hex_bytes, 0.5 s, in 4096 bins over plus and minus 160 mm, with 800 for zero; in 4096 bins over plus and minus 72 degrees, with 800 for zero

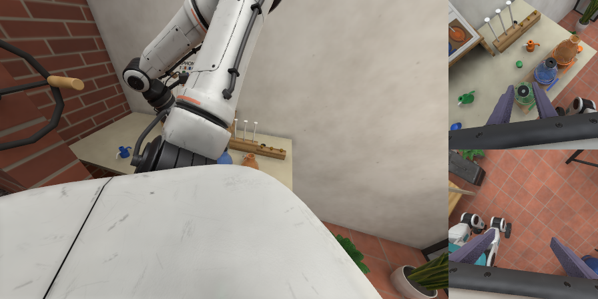R 257 234 -395, 0 100 0, 19 0 -98, 128. L -102 314 469, 40 88 26, 56 -1 -83, 41. Base. Head 79 38. Camera 532, 0 62 78, 100 0 0

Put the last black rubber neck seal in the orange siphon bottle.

800800800800800800000AE69FC632806623808AE4800800800800800
